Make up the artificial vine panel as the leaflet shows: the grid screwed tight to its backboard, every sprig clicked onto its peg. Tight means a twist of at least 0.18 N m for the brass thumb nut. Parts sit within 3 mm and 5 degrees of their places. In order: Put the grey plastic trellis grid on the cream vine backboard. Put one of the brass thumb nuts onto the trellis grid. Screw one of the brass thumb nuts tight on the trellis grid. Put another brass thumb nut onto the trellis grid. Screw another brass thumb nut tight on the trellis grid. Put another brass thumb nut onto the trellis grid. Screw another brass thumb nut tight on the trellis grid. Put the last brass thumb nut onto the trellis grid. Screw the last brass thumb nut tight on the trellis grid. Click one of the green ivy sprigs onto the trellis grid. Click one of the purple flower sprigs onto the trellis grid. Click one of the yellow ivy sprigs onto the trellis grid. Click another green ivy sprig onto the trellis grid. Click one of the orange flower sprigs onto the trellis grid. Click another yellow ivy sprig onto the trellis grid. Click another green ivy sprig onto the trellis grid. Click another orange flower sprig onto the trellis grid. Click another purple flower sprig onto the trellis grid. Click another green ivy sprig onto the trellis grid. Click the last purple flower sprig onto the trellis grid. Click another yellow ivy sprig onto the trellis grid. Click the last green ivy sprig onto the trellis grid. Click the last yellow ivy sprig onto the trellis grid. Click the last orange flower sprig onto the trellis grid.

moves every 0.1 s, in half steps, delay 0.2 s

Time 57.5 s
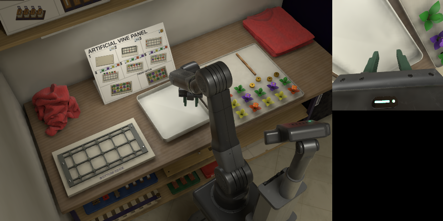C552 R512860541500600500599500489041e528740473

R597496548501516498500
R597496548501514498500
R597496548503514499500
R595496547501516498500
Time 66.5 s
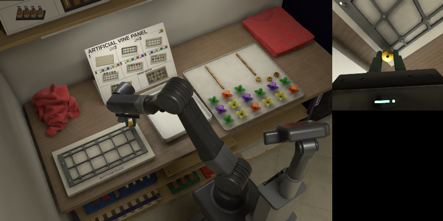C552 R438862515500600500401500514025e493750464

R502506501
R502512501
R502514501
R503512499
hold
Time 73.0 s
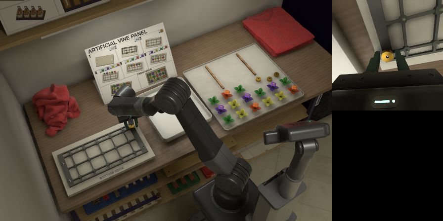C552 R438867515500600500409501459035e491752465

hold
R503498499500500500484
hold
hold
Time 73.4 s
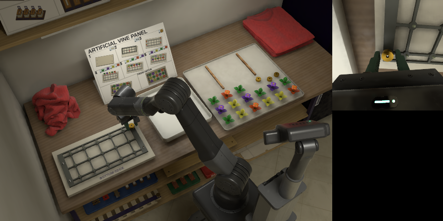C552 R438867515501600501419501441035e491752465

hold
hold
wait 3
R501500498499548502500
R501500498499594502500
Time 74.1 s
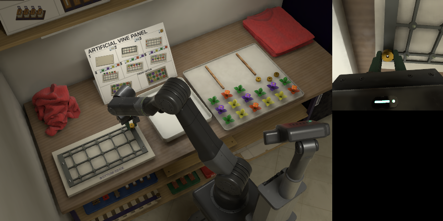C552 R438867515501600500419501441026e491752465

R503498499500612500500
R503498499500612500500
R503498499500612500500
R503498499500614500500
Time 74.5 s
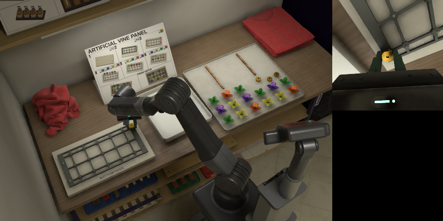C552 R438867515500600500400500502025e491752465

R503498499500614500500
R503498499500612500500
R503498499500612500500
R503498499500614500500
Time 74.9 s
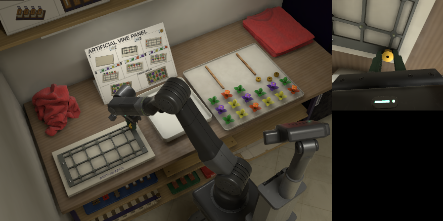C552 R438867515500600500435500576025e491752465

R503498499500614500500
R503498499500614500500
R503498499500612500500
R503498499500612500500
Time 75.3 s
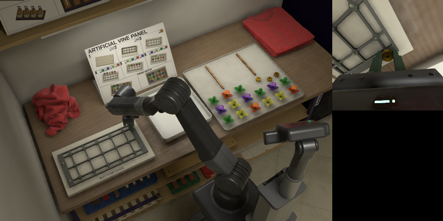C552 R438868515500600500512500599025e491752465

R503498499500614500500
R503498499500614500500
R503498499500612500500
R503498499500612500500
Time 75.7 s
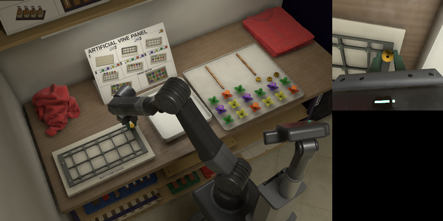C552 R438868515500600500582500557025e491752465

R503498499500614500500
R503498499500614500500
R501498498500612500500
R501498498500612500500
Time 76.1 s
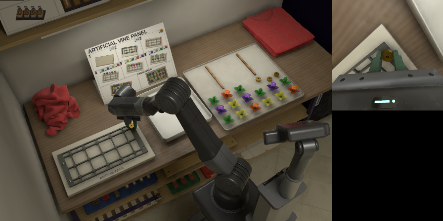C552 R438868515500600500597500477025e491752465

R501498498500614500500
R503498499500614500500
R503498499500612500500
R503498499500606500514
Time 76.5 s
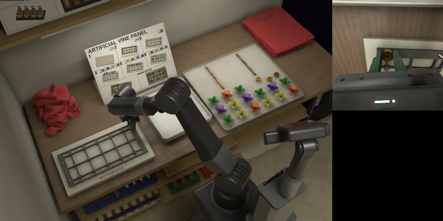C552 R438868515500600500548500412025e491752465

R501498498500568500510
hold
hold
hold
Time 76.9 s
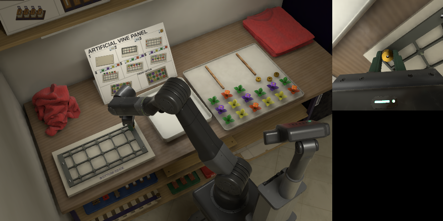C552 R438868515500600500489500401025e491752465

R503498499500500500500
R502498501500492500500
R502498501500454500500
R503498499500412500500
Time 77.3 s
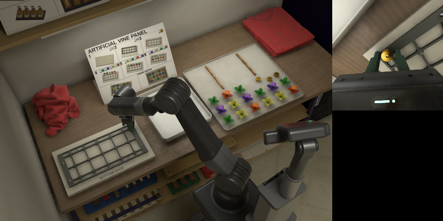C552 R438868515500600500490500401035e491752465

R503498499500392500500
R503498499500388500500
R503498499500386500500
R503498499500386500500
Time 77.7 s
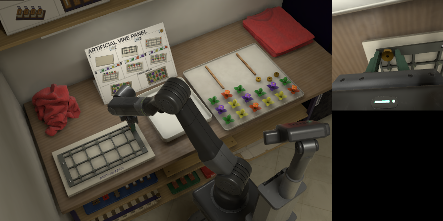C552 R438867515500600500551500414035e491752465

R503498499500386500500
R502498501500388500500
R502498501500388500500
R503500499498388499500
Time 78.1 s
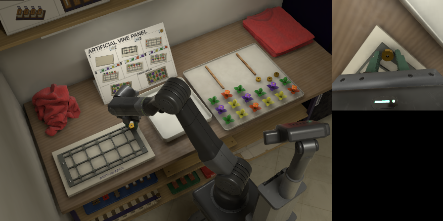C552 R438867515500600500598500481035e491752465

R503500499498386499500
R503498499500386500500
R503498499500388500500
R501498498500388500500
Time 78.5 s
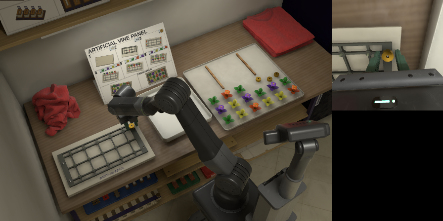C552 R438868515500600500580500560035e491752465

R500498500500386500500
R503498499500386500500
R503498499500388500500
R503498499500388500500
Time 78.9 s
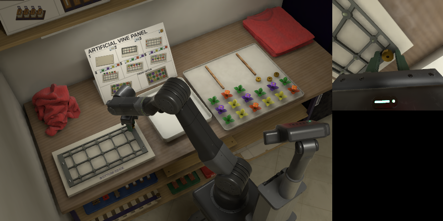C552 R438867515500600500509500600035e491752465

R502498501500388500500
R503498499500386500500
R503498499500386500500
R501498498500388500500
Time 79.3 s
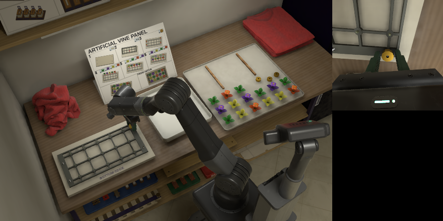C552 R438867515501600500432500574035e491752465

R500500500500388500500
R503500499500386500500
R503498499500386500500
R503496499500396500500
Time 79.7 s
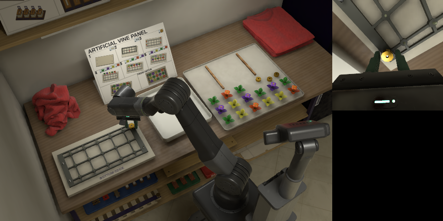C552 R438868515501600500400501499035e491752465

R502498501500434500500
hold
R503498499499496502500
R503498499499500502484
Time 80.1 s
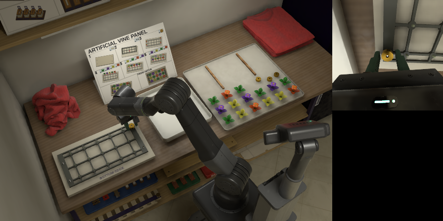C552 R438867515501600501419501442035e491752465

hold
hold
hold
hold
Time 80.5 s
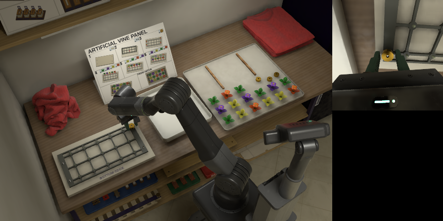C552 R438867515500600500419500441029e491752465

hold
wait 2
R503498499500546500500
R503498499500594500500
R503498499500612500500
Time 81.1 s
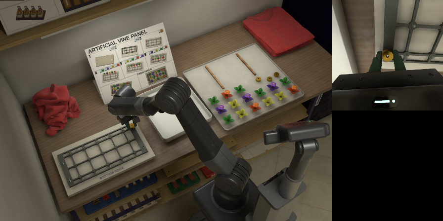C552 R438867515500600500417500444025e491752465

R501498498500612500500
R501498498500612500500
R501498498500612500500
R501498498500614500500
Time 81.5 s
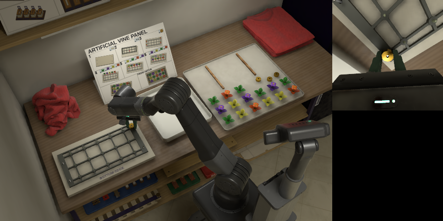C552 R438867515500600500403500523025e491752465

R501498498500614500500
R501498498500614500500
R501498498500612500500
R501498498500612500500
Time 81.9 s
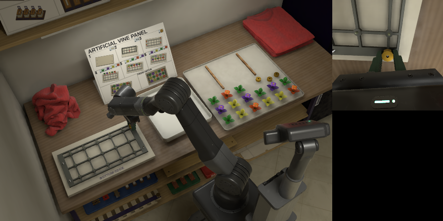C552 R438868515500600500452500588025e491752465

R501498498500614500500
R501498498500614500500
R501498498500612500500
R501498498502612501500
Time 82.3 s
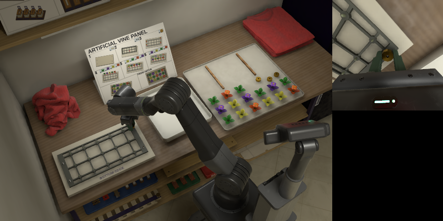C552 R438868515500600500533500594025e491752465

R501498498502614501500
R503498499500614500500
R503498499500612500500
R503498499500612500500
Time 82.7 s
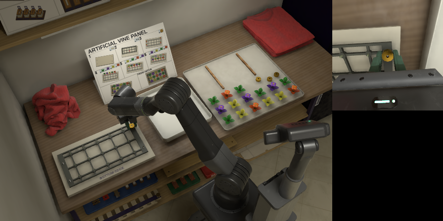C552 R438868515500600500592500539025e491752465

R501498498500614500500
R501498498500614500500
R503498499500614500500
R503498499500612500500
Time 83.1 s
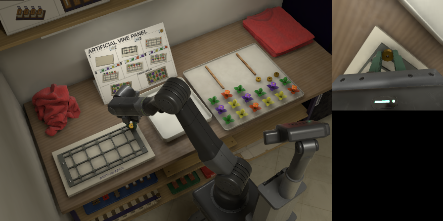C552 R438868515500600500591500458025e491752465

R503498499500612500500
R503498499500614500500
R503496499500606500514
R503496499500566500510
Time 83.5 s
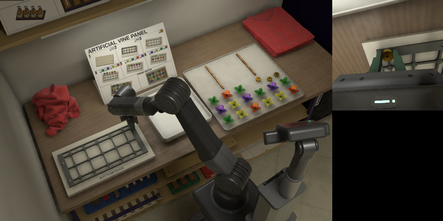C552 R438868515500600500529500404025e491752465

R503496499500524500500
hold
R501498498500492500500
R500500500500454500500
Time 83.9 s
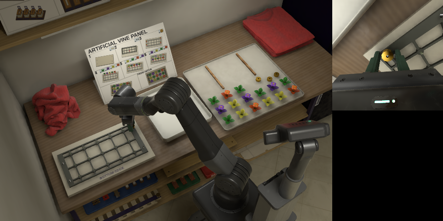C552 R438867515500600500489500401035e491752465

R502500501500412500500
R503498499500392500500
R503498499500388500500
R503498499500386500500
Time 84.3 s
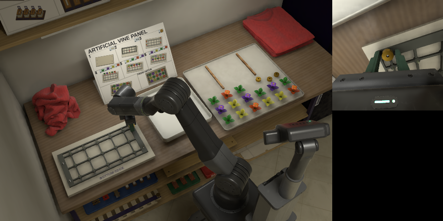C552 R438868515500600500532500405035e491752465

R503500499500386500500
R503498499500386500500
R503498499500388500500
R503498499500388500500
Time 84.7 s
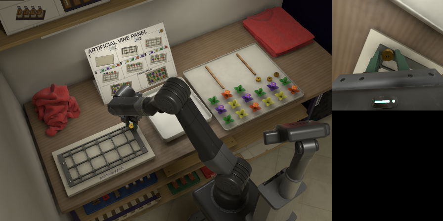C552 R438868515501600500587500451035e491752465

R502498501500386500500
R500498500500386500500
R503498499498388499500
R503498499498388499500
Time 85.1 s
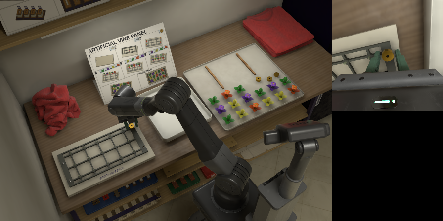C552 R438867515500600501591500542035e491752465

R503498499500388500500
R503500499500386500500
R503498499500386500500
R500498500500388500500
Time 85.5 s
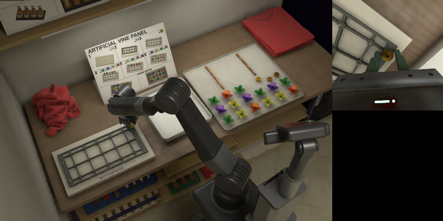C552 R438867515500600500530500595035e491752465

R500498500500388500500
R503500499500386500500
R503498499500386500500
R503498499500388500500
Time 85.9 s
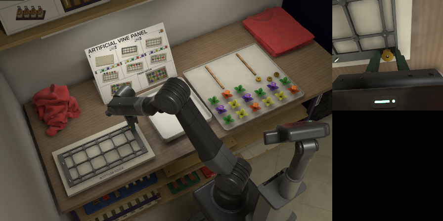C552 R438867515501600500458500591035e491752465

R503498499500388500500
R503498499500388500500
R503498499500386500500
R503498499500386500500
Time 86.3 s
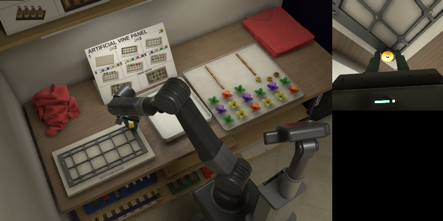C552 R438868515501600500402500519035e491752465

R502498501500394500500
R502498501500434500500
hold
hold
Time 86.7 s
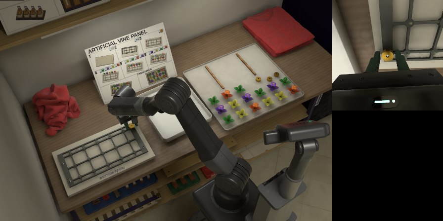C552 R438867515500600501417501445035e491752465

R501498498499500502484
hold
R503498499500500500500
hold
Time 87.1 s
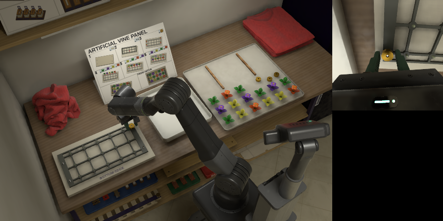C552 R438867515500600500419500441035e491752465

hold
hold
R503498499500546500500
R503498499500594500500
R503498499500612500500
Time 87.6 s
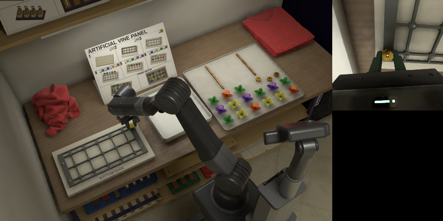C552 R438867515500600500419500441025e491752465

R503498499500612500500
R503498499500612500500
R501498498500614500500
R501498498500614500500
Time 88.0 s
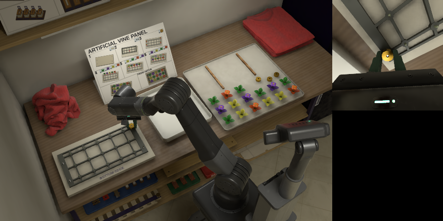C552 R438867515500600500401500512025e491752465

R501498498500612500500
R501498498500612500500
R501498498500614500500
R501498498500614500500
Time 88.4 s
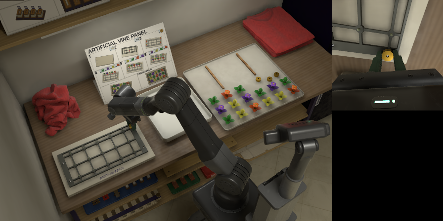C552 R438867515500600500443500582025e491752465

R503498499500612500500
R503498499500612500500
R503498499500614500500
R501498498500614500500
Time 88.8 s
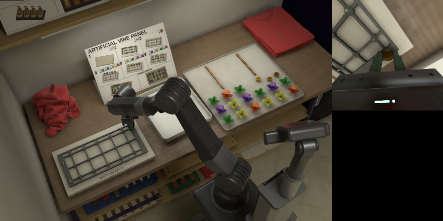C552 R438868515500600500522500597025e491752465

R501498498500614500500
R501498498500612500500
R503498499500612500500
R503498499500614500500
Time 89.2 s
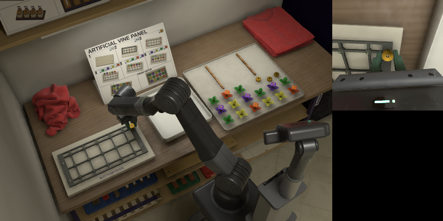C552 R438868515500600500588500548025e491752465

R503498499501614498500
R503498499501612498500
R503498499500612500500
R503498499500614500500
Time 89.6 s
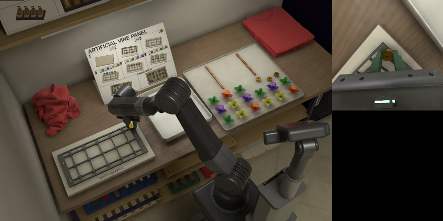C552 R438868515500600500597500477025e491752465

R503498499500614500500
R503498499500612500500
R503498499500606500514
R503498499500568500510
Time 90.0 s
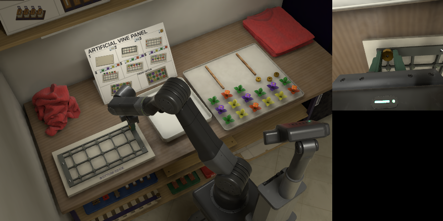C552 R438868515500600500539500408025e491752465

hold
hold
hold
hold
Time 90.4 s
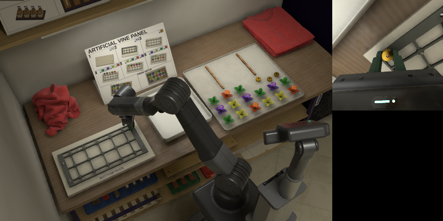C552 R438868515500600500489500401025e491752465

R500498500500492500500
R500498500500454500500
R503498499500412500500
R503498499500392500500
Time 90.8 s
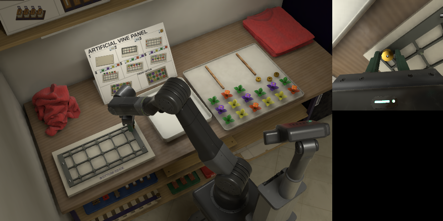C552 R438868515500600500491500400035e491752465

R503498499500388500500
R503498499500386500500
R503498499500386500500
R503498499500388500500
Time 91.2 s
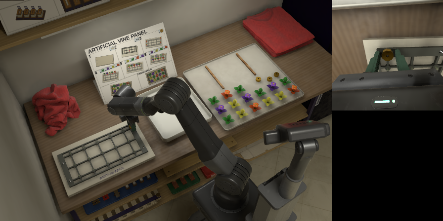C552 R438867515501600500560500420035e491752465

R503498499500388500500
R502498501500386500500
R500498500500386500500
R503500499498388499500
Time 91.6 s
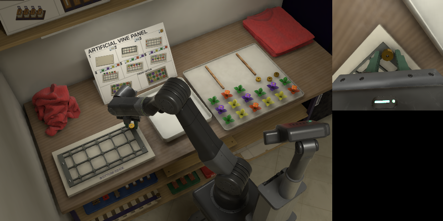C552 R438867515500600500600500491035e491752465

R503500499498388499500
R503498499500388500500
R503498499500386500500
R503498499500386500500
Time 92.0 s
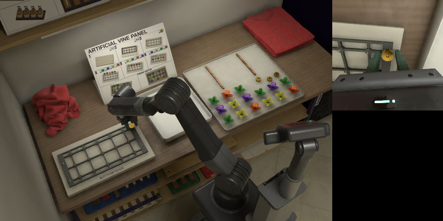C552 R438868515501600500573500568035e491752465

R502498501500388500500
R501498498500388500500
R501498498500386500500
R503498499500386500500
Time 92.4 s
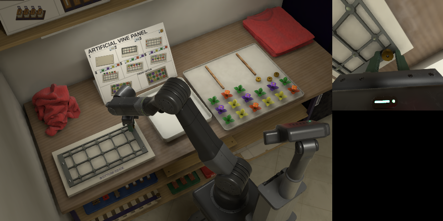C552 R438868515500600500499500600035e491752465

R502498501500388500500
R503498499500388500500
R503498499500388500500
R503498499500386500500
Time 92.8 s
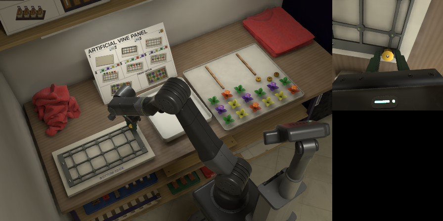C552 R438867515500600500425500566035e491752465

R502498501500386500500
R503500499500388500500
R503500499500396500500
R501498498500434500500
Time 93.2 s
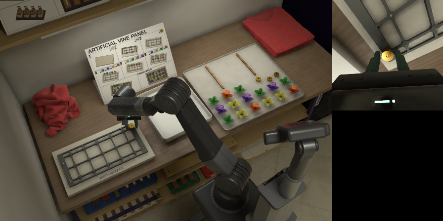C552 R438867515500600500401500488035e491752465

R500498500500474500500
R503498499
R503498499500500500484
hold
